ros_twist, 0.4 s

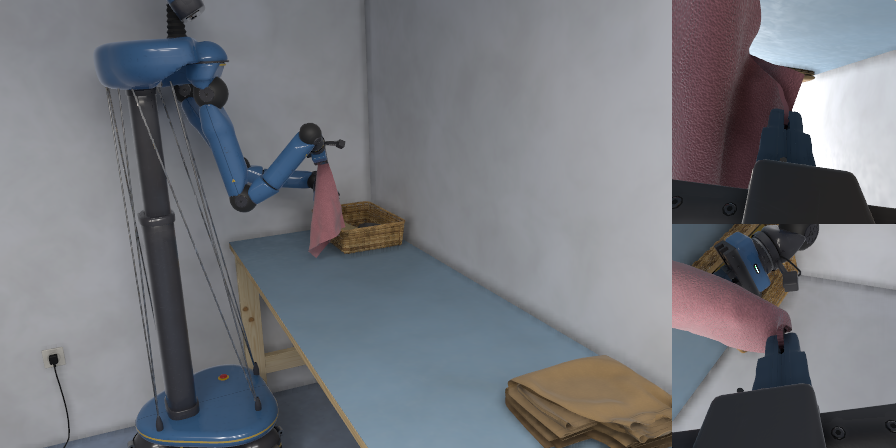R 470 -204 419, 47 70 -54, 11 56 82, 3. L 532 -149 202, -2 -92 -40, 100 -4 4, 3. Base. Camera -343 -2194 788, 38 88 -28, 91 -41 -5

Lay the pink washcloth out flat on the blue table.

right_twist: {linear: {x: 0.009, y: 0.013, z: -0.024}, angular: {x: 0.06, y: 0.24, z: -0.34}}
right_gripper: {position: 0.000}
left_twist: {linear: {x: -0.006, y: 0.071, z: 0.037}, angular: {x: 0.26, y: -0.38, z: -0.02}}
left_gripper: {position: 0.000}
cmd_vel: {linear: {x: 0.000, y: 0.000}, angular: {z: 0.000}}
